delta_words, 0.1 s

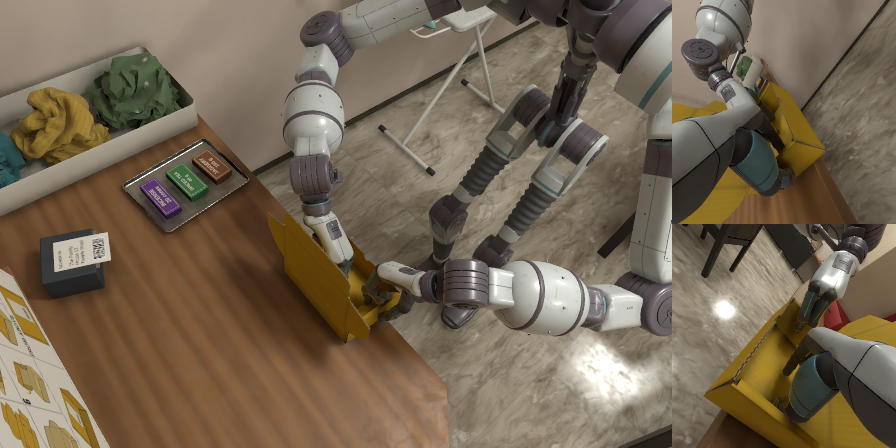R 72 1090 616, -23 95 -20, 65 0 -76, 27, tips 24 26 153, 22 91 154, 9 55 93. L 193 1063 521, -34 90 -26, 63 2 -77, 13, tips 22 -35 152, 23 -83 154, 9 -54 89. Base. Camera 1895, 8 82 57, 100 -10 0

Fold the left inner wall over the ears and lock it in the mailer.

R down 2 tipaway 0 open 2t498498500i500500500m500500500 L right 3 up 1 near 1 tipaway 4 cw 2 tipleft 3 close 2t500500500i500503499m500500500 B500500500
